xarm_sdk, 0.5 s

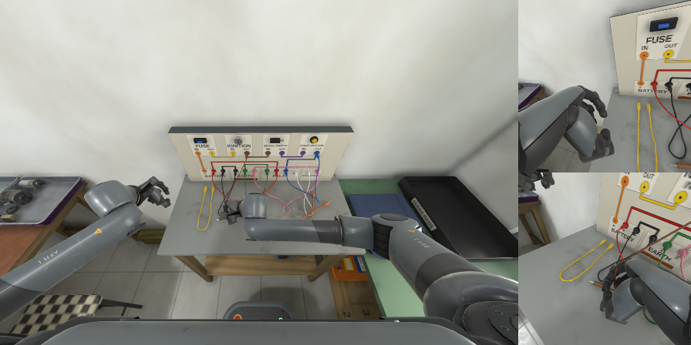R 439 122 52, -27 32 -91, 93 31 -17, 0, tips 18 49 106, 25 60 108, 6 44 73, -13 41 64. L 471 330 167, 13 -36 -92, -81 -58 11, 10, tips 17 -28 108, 26 -65 109, 6 -44 75, -13 -40 67. Base. Head 0 49. Camera 130 -1 698, 66 0 -75, 0 -100 0
right.set_servo_cartesian([438.7, 122.2, 51.6, -169.3, -22.7, 104.3])
right.set_gripper_position(0)
right.move_thumb(18.1, 49.1, 105.6)
right.move_index(25.2, 60.4, 107.6)
right.move_middle(5.6, 44.1, 72.6)
right.move_ring(-13.2, 40.5, 64.3)
left.set_servo_cartesian([471.0, 329.6, 166.6, 173.2, -21.4, -52.0])
left.set_gripper_position(90)
left.move_thumb(17.0, -27.8, 107.6)
left.move_index(25.6, -65.0, 108.9)
left.move_middle(5.6, -43.9, 74.8)
left.move_ring(-13.1, -40.4, 66.7)
base.move(0.0, 0.0, 0.0)
head.move(0.1, 48.7)

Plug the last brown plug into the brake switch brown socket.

right.set_servo_cartesian([413.9, 85.8, 94.5, -165.7, -23.1, 71.0])
right.set_gripper_position(1)
right.move_thumb(18.8, 54.5, 102.2)
right.move_index(24.2, 53.0, 104.6)
right.move_middle(5.6, 44.1, 66.7)
right.move_ring(-13.2, 40.6, 58.4)
left.set_servo_cartesian([469.6, 330.4, 167.0, 173.3, -21.5, -52.0])
left.move_thumb(16.8, -27.5, 107.7)
left.move_index(25.4, -65.1, 108.8)
left.move_middle(5.6, -44.0, 74.1)
left.move_ring(-13.2, -40.5, 67.0)
base.move(-0.1, 0.0, 0.0)
head.move(0.2, 48.7)
